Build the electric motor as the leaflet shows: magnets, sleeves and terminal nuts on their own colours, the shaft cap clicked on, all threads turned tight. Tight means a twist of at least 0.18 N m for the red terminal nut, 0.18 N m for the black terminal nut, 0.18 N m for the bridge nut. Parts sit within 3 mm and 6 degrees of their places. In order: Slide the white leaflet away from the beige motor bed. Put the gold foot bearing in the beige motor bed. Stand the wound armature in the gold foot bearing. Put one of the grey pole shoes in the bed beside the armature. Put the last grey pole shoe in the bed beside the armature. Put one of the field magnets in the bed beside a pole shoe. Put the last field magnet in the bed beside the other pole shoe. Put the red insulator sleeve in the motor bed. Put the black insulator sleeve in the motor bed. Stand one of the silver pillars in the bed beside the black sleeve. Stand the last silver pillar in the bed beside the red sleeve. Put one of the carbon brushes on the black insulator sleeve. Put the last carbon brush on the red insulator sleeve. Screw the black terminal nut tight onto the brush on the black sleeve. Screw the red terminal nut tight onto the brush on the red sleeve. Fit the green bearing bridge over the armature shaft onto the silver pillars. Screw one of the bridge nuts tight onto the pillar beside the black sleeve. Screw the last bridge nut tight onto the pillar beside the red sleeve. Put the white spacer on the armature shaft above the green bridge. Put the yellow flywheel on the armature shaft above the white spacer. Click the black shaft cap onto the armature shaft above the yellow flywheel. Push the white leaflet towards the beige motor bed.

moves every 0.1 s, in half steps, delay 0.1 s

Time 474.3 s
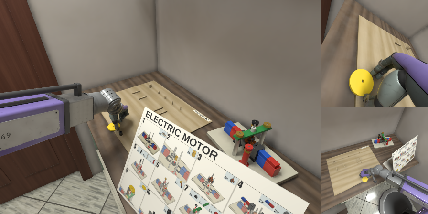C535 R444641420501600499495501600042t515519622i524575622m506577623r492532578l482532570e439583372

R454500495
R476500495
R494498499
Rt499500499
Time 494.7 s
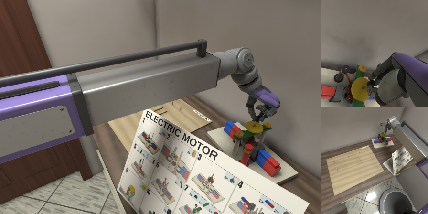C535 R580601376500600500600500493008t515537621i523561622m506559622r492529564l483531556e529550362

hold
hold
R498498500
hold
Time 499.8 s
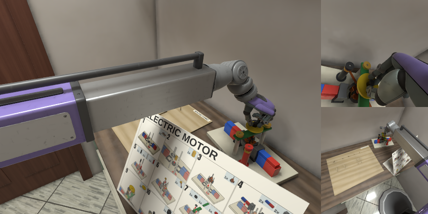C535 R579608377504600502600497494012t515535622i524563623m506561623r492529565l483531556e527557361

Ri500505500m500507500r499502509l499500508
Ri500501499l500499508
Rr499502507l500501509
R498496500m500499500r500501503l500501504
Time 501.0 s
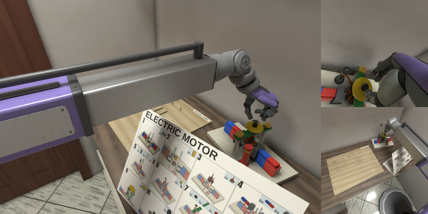C535 R579600377504600502600497494026t515527622i524568623m506568623r491532578l482532570e527551361

hold
B500502500
B500509500
B500519500
B500530500
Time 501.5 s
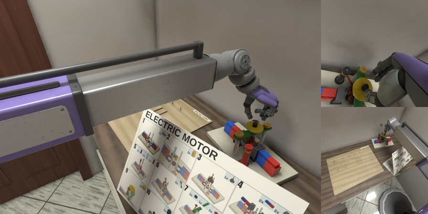C535 R579600377503600503600497494026t515527622i524568623m506568623r491532578l482532570e527551362

B499539501
B499548501
B499555501
B500562500
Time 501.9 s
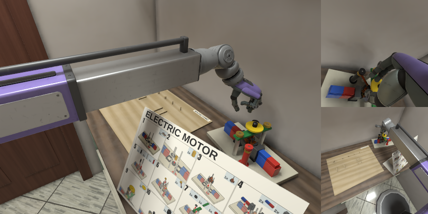C535 R570600391503600503600497494026t515527622i524568623m506568623r491532578l482532570e518551376

B500567501
B499570501
B499572501
B499572501
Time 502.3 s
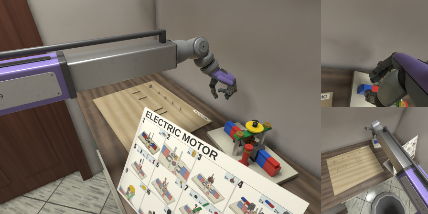C535 R556601415503600502600497494026t515527622i524568623m506568623r491532578l482532570e504551399

B500571501
B500567501
B499562501
B499556501
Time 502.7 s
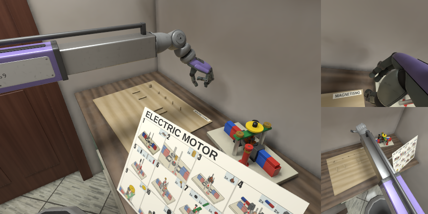C535 R541600440504600502600497494026t515527622i524568623m506568623r491532578l482532570e489551424

B499549500
B500540500
B500531500
B500520501
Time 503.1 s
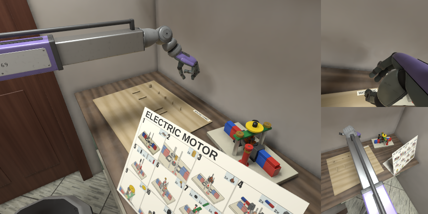C535 R529600458504600502600497494026t515527622i524568623m506568623r491532578l482532570e478551442

B500510500
hold
hold
hold
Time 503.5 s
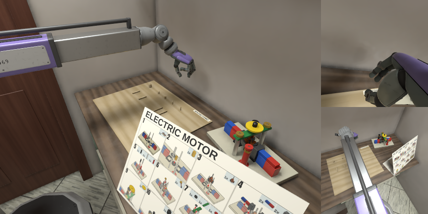C535 R527600462504600502600497494026t515527622i524568623m506568623r491532578l482532570e475551446

hold
R486488477502496498500
R471478453504492499500
R450466423508488500500
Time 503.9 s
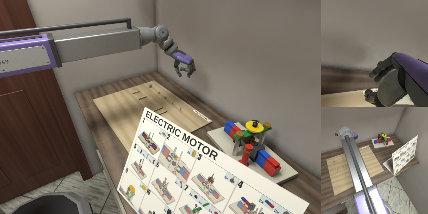C535 R526600462504600503600496495026t515527622i524568623m506568623r491532578l482532570e474551445

R436460403509484498500
R428454392511480498500
R425450385511480498500
R427450385512480500500
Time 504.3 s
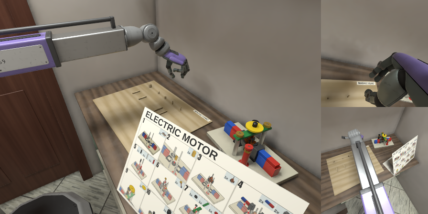C535 R515593445505600508600495505026t515527622i524568623m506568623r491532578l482532570e462545425

R425452385512480500500
R427454385512478500500
R426456383510478500500
R426460381512478502500
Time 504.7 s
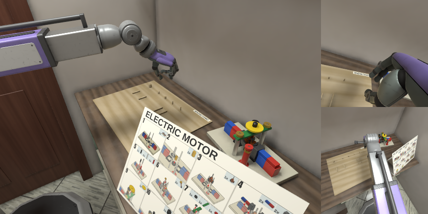C535 R501584424504599517598493518026t515527622i524568623m506568623r491532578l482532570e449539400

R426464381514476503500
R428472379514476503500
R431478378516474503500
R431488376515474505500
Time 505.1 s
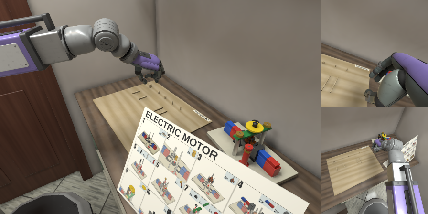C535 R487577402501597525594491532026t515527622i524568623m506568623r491532578l482532570e437535375

R432498372517472507500
R436516373519472508500
R441532376519472506500
R449552380518480502500
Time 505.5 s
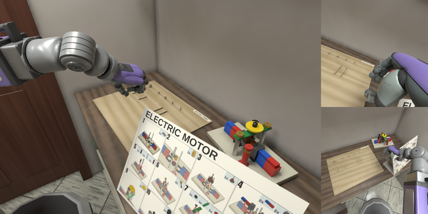C535 R474577379493593535588489547026t515527622i524568623m506568623r491532578l482532570e430537349

R455572387515488497500
R466590395509496496500
R472602405507500497500
R481606414506502499500
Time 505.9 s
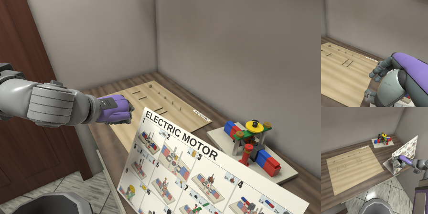C535 R465589358492589544583482553026t515527622i524568623m506568623r491532578l482532570e425550328

R483606421511506498500
R489602431515510497500
R491598435518514491500
R493594444517522485500
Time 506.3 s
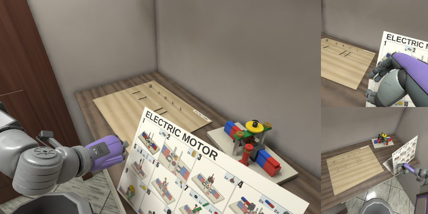C535 R462609343495586552584476548026t515527622i524568623m506568623r491532578l482532570e422569313

R494588450516530481500
R496574460512528480500
R496556471510522482500
R497532483504512489500
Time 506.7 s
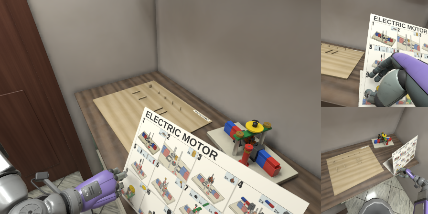C535 R461626333514578561587461531026t515527622i524568623m506568623r491532578l482532570e413589305

hold
hold
hold
hold
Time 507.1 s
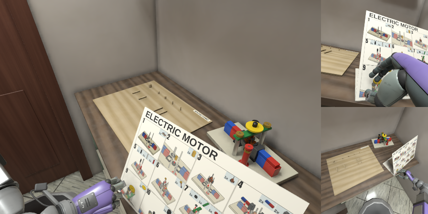C535 R461630331521576561586456525026t515527622i524568623m506568623r491532578l482532570e411595304

hold
R501500504
hold
hold
hold
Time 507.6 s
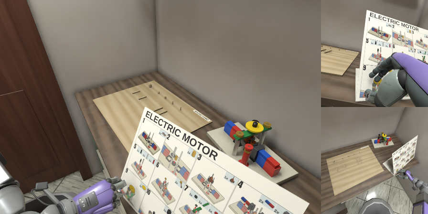C535 R462630331521576561586456525026t515527622i524568623m506568623r491532578l482532570e411595305

R507504507
R513510515
R518514520
R518512520
R518510522500500498500
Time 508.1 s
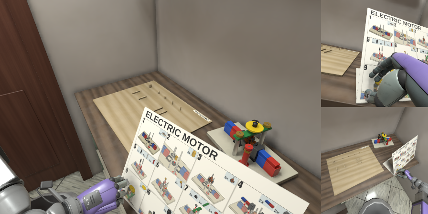C535 R464631334520576561586456525026t515527622i524568623m506568623r491532578l482532570e413596306

R518506524
R519504526
R521500527
R522500533
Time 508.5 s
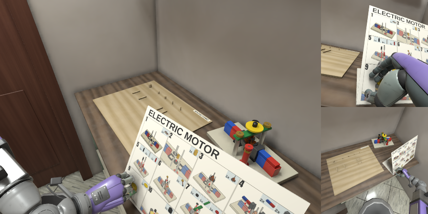C535 R467633338521576561586456525026t515527622i524568623m506567622r491532578l482532570e416598310

R523498535
R525498538m500502500
R525498536m500502501
R525500536
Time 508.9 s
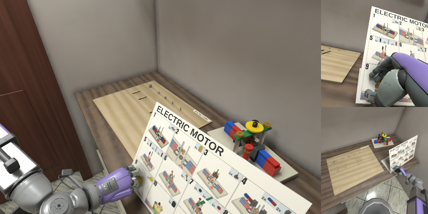C535 R472633344521576561586456525025t515527622i524568623m506567622r491532578l482532570e420598315

R525500536m500502501
R525500536
R522500533
R519498528
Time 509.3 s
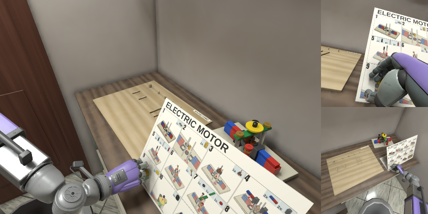C535 R477633351521576561586456525026t515527622i524568623m506568623r491532578l482532570e424598320

R516498524
hold
R503500507
hold
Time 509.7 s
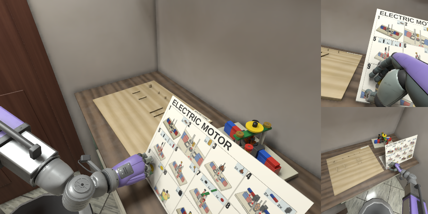C535 R480633355521576561586456525026t515527622i524568623m506568623r491532578l482532570e426598324

hold
R500500500
hold
R500502498
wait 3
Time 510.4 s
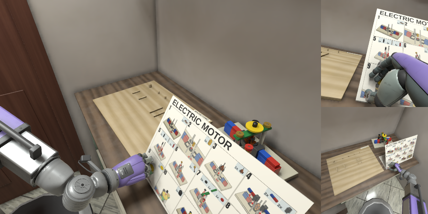C535 R480633355521576561586456525026t515527622i524568623m506568623r491532578l482532570e426598324

R484492491
R465484481t500497500i500502500m500504500
R447476469t500494500i500506500m500506500
R438472465t500491500i500509500m500508499
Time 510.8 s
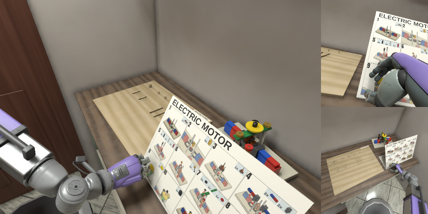C535 R476631353521576561586456525029t515526622i524569623m506571623r491532578l482532570e424597323

R434472462t500490500i500509500m500508500
R434472462t500493500
R445476469
R458480475
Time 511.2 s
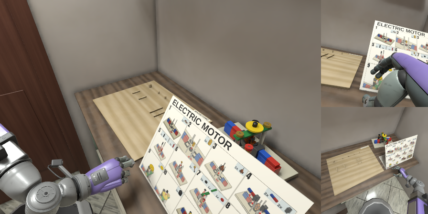C535 R464626346522576561586455525049t515516622i524579623m506579623r491532578l482532570e412592318

R476488487
hold
hold
hold
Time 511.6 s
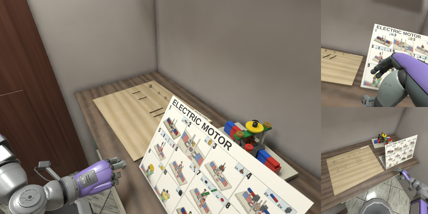C535 R459624343521576561586456525050t515515622i524579623m506580623r491532578l482532570e407590315

hold
hold
hold
R500500500
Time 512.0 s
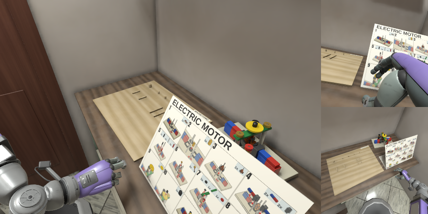C535 R459624343521576561586456525050t515515622i524579623m506580623r491532578l482532570e408590315

hold
hold
hold
hold
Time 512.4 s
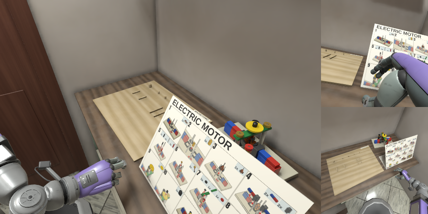C535 R459624343521576561586456525050t515515622i524579623m506580623r491532578l482532570e408590315

done
